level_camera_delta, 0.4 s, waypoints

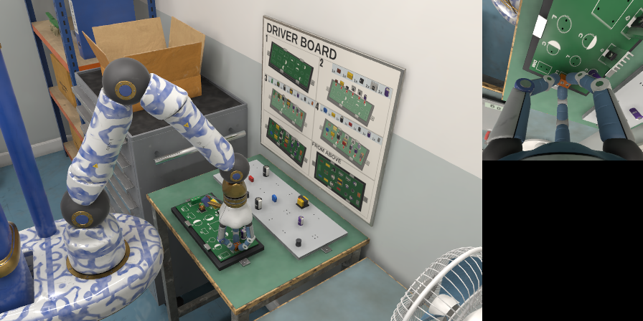R -18 846 879, 1 100 1, 85 -1 53, 13, tips 0 -13 146, 13 7 146, -13 7 147. Base. Camera 879, 0 55 84, 100 1 0

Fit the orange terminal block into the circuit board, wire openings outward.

R500502500500500500487t500502499i495499498m505499498 B500500500
